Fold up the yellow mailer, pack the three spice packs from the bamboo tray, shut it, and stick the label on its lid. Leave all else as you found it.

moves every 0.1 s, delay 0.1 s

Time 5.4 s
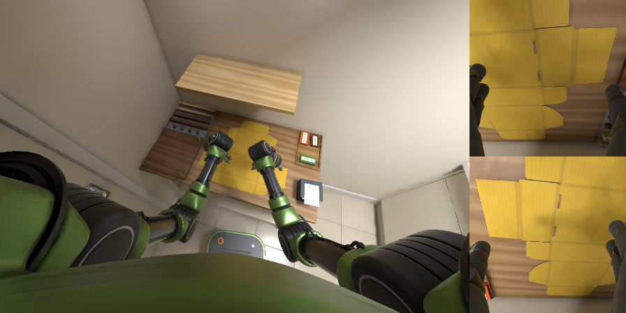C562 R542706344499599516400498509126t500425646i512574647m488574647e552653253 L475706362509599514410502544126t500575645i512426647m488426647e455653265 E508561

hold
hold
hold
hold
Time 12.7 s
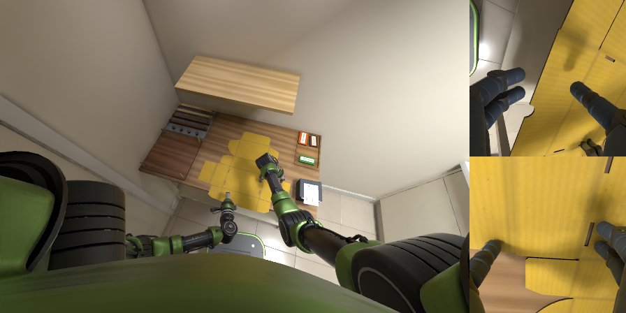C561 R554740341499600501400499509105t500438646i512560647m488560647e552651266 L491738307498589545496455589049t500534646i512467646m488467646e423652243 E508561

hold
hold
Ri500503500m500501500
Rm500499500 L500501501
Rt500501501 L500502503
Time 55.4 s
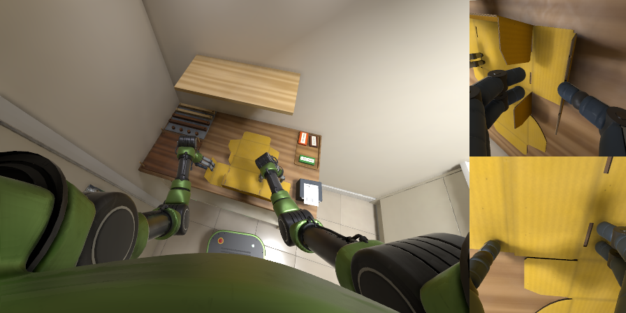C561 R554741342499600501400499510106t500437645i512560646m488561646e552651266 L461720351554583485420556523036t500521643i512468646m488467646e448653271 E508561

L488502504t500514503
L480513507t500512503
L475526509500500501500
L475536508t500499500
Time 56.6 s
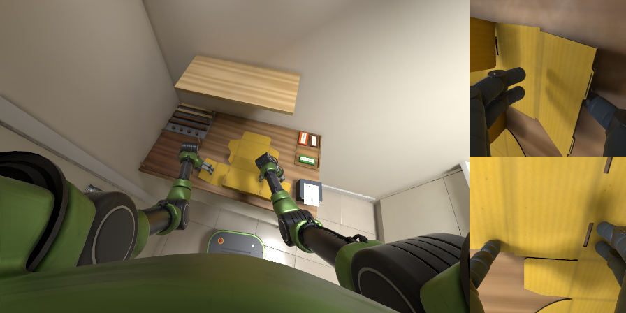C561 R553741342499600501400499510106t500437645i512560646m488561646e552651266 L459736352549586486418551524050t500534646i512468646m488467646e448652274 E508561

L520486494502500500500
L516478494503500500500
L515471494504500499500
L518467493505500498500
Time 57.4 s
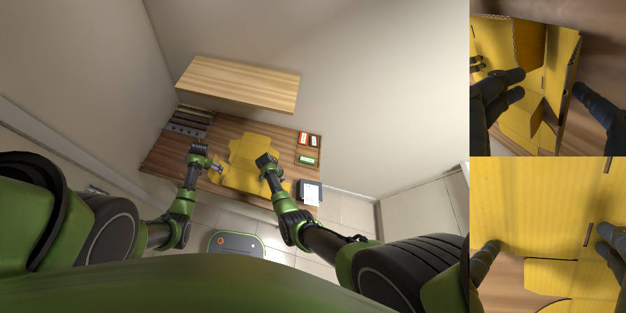C561 R554741342499600501400499510106t500437645i512560646m488561646e552651266 L475719347550587494418549529050t500535645i512468646m488467646e450655259 E508561

L538481487t500497500
L536488489
L532493490501500499500
L527497492
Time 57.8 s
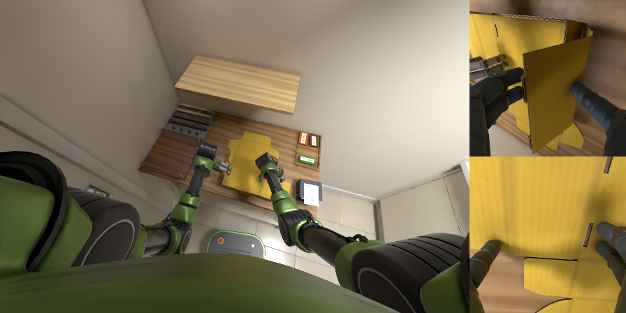C561 R553741342499600501400499510106t500437645i512560646m488561646e552651266 L487713343550586497418549531049t500533645i512468646m488467646e450655256 E508561

L522499494
L515500496
hold
hold
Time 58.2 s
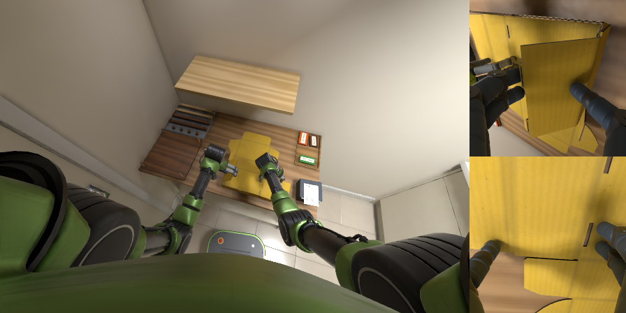C561 R553741342499600501400499510106t500437645i512560646m488561646e552651266 L493712341551586498418549531049t500534645i512468646m488467646e450655256 E508561

Lt500498500
hold
hold
R501500500500500500500
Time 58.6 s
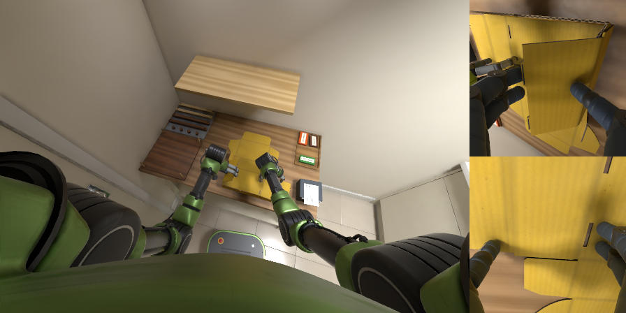C561 R554741342499600501400499510106t500437645i512560646m488561646e552651266 L494712341551586498418549531050t500534645i512468646m488467646e450655256 E508561

hold
Lt500497500
hold
hold
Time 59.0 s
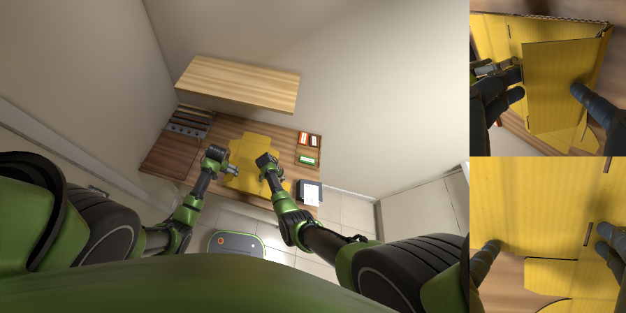C561 R553740341499600500400499510106t500438645i512560646m488560646e552651264 L494712340551586498418549531049t500534645i512467646m488467646e450655255 E508561

hold
R500499499
hold
hold
Lt500499500
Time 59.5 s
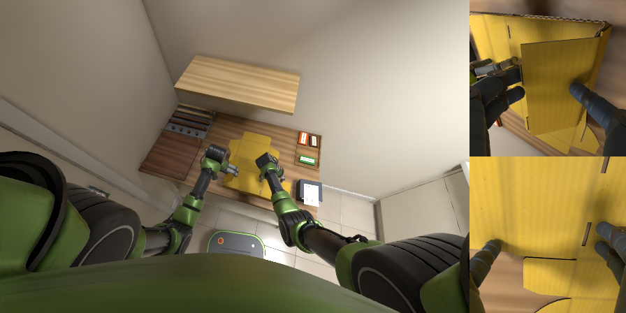C561 R553740341499600500400499510105t500438646i512560647m488560646e552651264 L494712340551586498418549531048t500533645i512467646m488467646e450655255 E508561

L499500500
Rt500499500i500501500m500501500 L489499503t500501500
Ri500502500m500502500 L478497506
Rt500498500i500503500 L465495510
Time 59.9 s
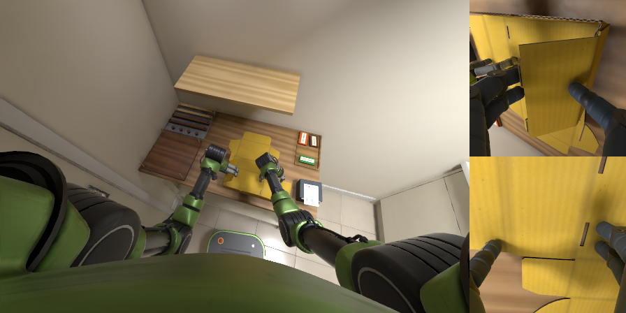C561 R553740341499600500400499510105t500438646i512560647m488560646e552651264 L493712340551586497419549531048t500532645i512467646m488467646e449655255 E508561

Rm500502500 L456494513
R499499497 L447493515t500501500
R499498494500501500500 L443493517501500501500
R499491494 L446494516501500502500
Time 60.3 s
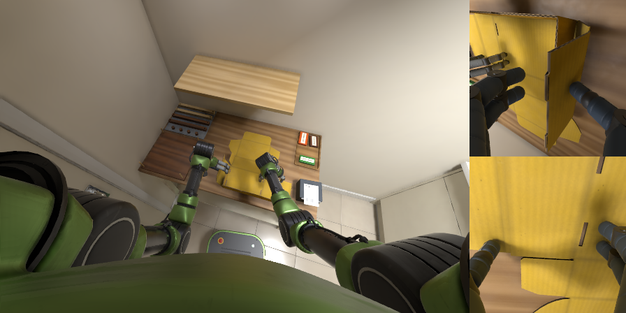C561 R553740341499600501400499510109t500437646i512563647m488562646e552651264 L479711344551586497419550531049t500533645i512467646m488467646e449655255 E508561

R499483496 L452496513501500503500
R499475498 L464497509501500503500
R500471498 L475498506
R500474499 L487499503
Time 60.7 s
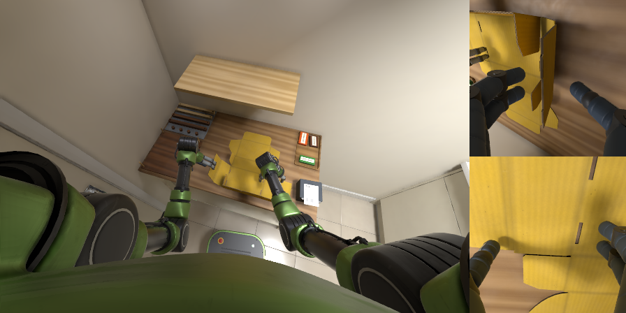C561 R553735339499600501401499511109t500436646i512563647m488563646e552652261 L462709349550587498418548531049t500534645i512467646m488467646e448655258 E508561

R501480499
R501489499
hold
R500498499
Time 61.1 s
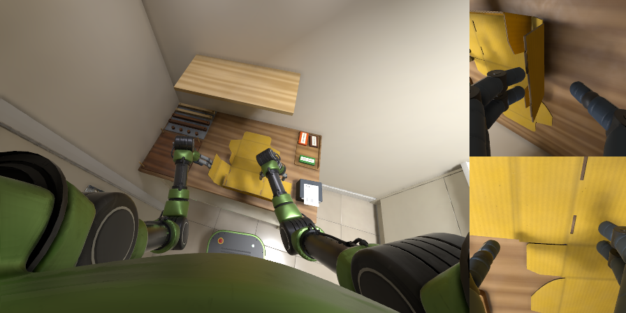C561 R553728339499600501401499511109t500436646i512563647m488563646e553652258 L459709350549587498417547531049t500534645i512467646m488467646e448655259 E508561

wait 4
L500499499
L500499498
hold
L500499498
hold
hold
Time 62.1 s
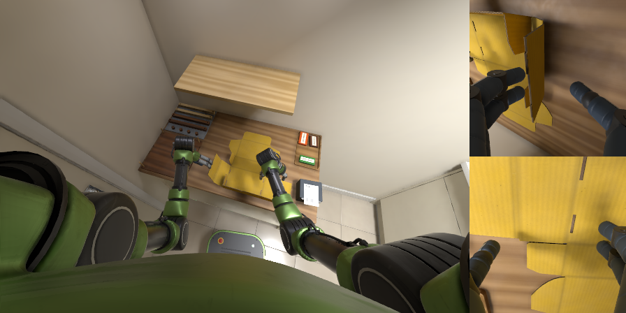C561 R553728339499600500401499511109t500436646i512563647m488563646e553652258 L459709350549587498417547531049t500534645i512467646m488467646e448655259 E508561

R504502506503502502500t500508500i500492500m500491500 L508490497502503501500
R507504513507504505500t500511500i500489500m500487500 L519480496504507501500
R510506518509505507500t500511500i500489500m500487500 L533471493507513502500
R511506519510506508500t500511500i500489500m500487500 L545470490508517501500
R511506519510506507500t500511500i500489500m500487500 L556481487509519500500
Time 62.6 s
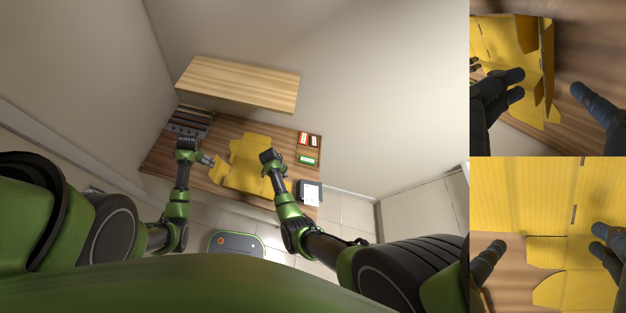C561 R555729343495600506401494514090t500446646i512554647m488552646e554652259 L464704349548588498419544539050t500534645i512467646m488467646e448655257 E508561

R510506519510505507500t500511500i500489500m500487500 L563496485508520499500
R508506517509504506500t500511500i500488500m500488500 L565510484508520498500
R507506515508504506500t500511500i500489500m500495500 L564519483507520498500
R505507513507504505500t500505500i500495500m500495500 L563525483506519498500
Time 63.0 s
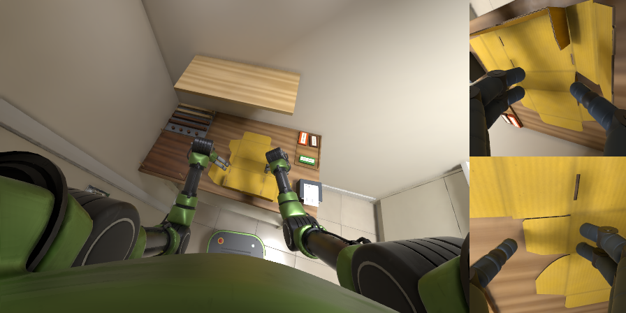C561 R557731350487598517403484519064t500458646i512541647m488538646e555652261 L484700345546589496431539561050t500534645i512467646m488467646e448655253 E508561

R504508511507504504500t500505500i500495500 L562527483506519497500
R502511507505502503500t500507498i500495499m500493499 L561530484507519497500
R500514504t500502500i500497500m500499500 L557532484507518497500
R498515501i500499500 L544536488505514498500
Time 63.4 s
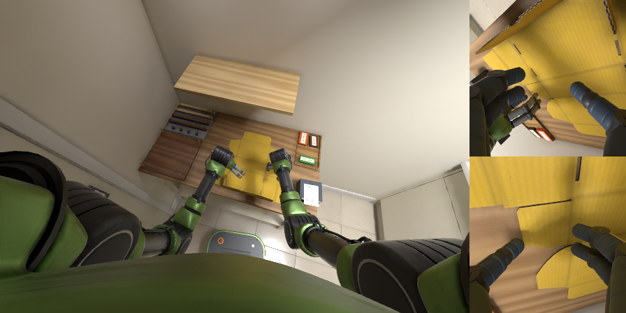C561 R559734355483595525405477521050t500466646i512534647m488533646e556651262 L505709340547588492447535577050t500534645i512467646m488467646e449655253 E508561

R498514500 L529539493504510498500
R498510499t500499500 L514543498
L505544501
L501543502
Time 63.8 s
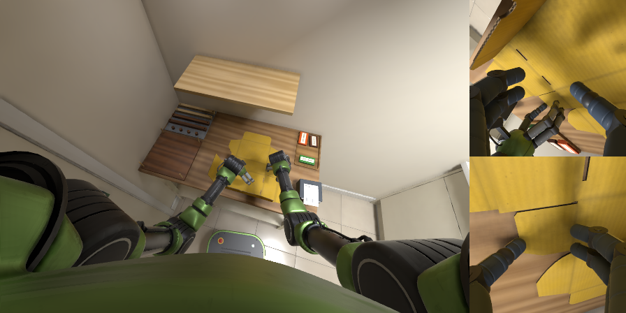C561 R558739356482595526405477521049t500467645i512533647m488533646e555651264 L518724337547588490460531586050t500534645i512467646m488467646e452655257 E508561

L500539503
R499503499 L500531502500500500500
Rt500499501 L500522501
L499516500
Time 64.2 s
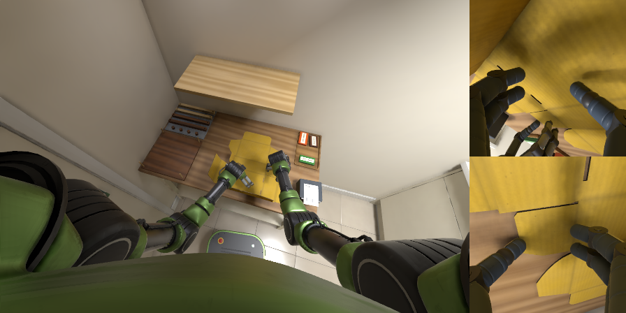C561 R558739356483595526405477521049t500467645i512533647m488533646e556651264 L518736338547587490460532586050t500534645i512467646m488467646e454654260 E508561

Rt500498501 L498516499
L499515497
Lt500507502
Lt500510503
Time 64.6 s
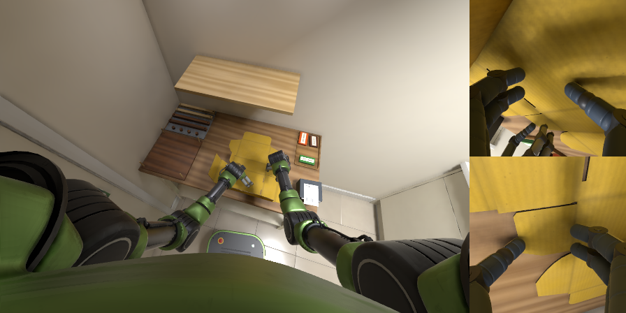C561 R559739357483595527405477521050t500466645i512533647m488533646e556651266 L518739341547588493460529587042t500526643i512467646m488467646e456654262 E508561

Rt500499501 Lt500512504
Lt500514504
Lt500516505
Lt500517505
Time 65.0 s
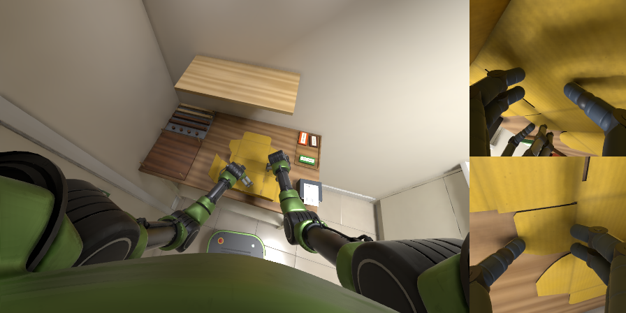C561 R559739357483595527405477521049t500466646i512533647m488533646e556651266 L518739341547588493459529587042t500527643i512467646m488467646e455654262 E508561

Lt500518505
R498503500 Lt500520504
R494503502 L500515495t500521504
R493503503 Lt500522503
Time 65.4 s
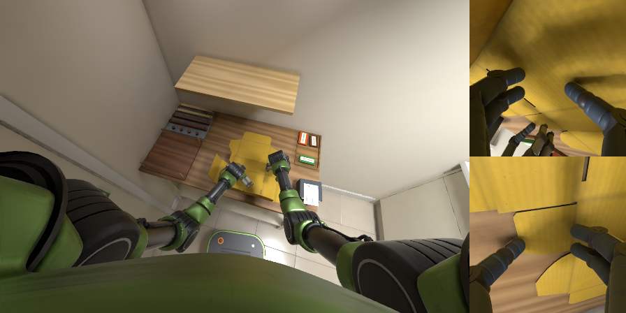C561 R558739357483595527405477521051t500465646i512533647m488533646e556651266 L518738341547588493459528587043t500527644i512467646m488467646e455654262 E508561

Lt500523503
Rt500501500 Lt500525503
Rt500502500 Lt500526503
Rt500503500
Rt500504500 Lt500527503
hold
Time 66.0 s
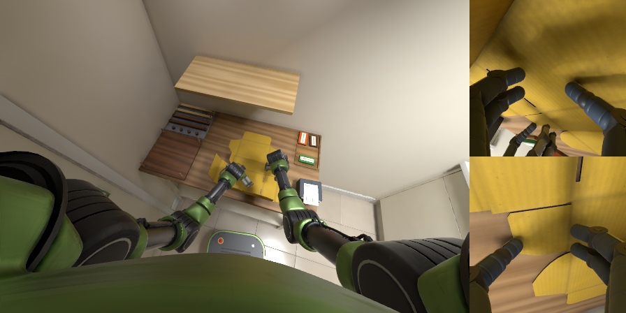C561 R557738358483595527405477521052t500463646i512533647m488533646e555650267 L518738341547588494459528587044t500528645i512467646m488467646e455654263 E508561

Rt500505499 Lt500528502
R498504501 Lt500529502
R496504502t500506499
R495504502 Lt500530501
R495504502t500507500
Rt500508500 Lt500531501
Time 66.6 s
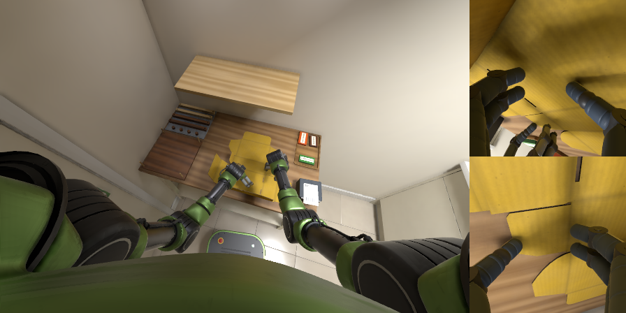C561 R557739358483595527405477521053t500462645i512533647m488533646e555650268 L518738341547588494459528587045t500529645i512467646m488467646e455654263 E508561

Rt500510500 Lt500531501
hold
Rt500511499 Lt500531500
Rt500512499 Lt500532500
Rt500513499
Lt500532500
R496502502500500503500t500514498
R495497502500499505500
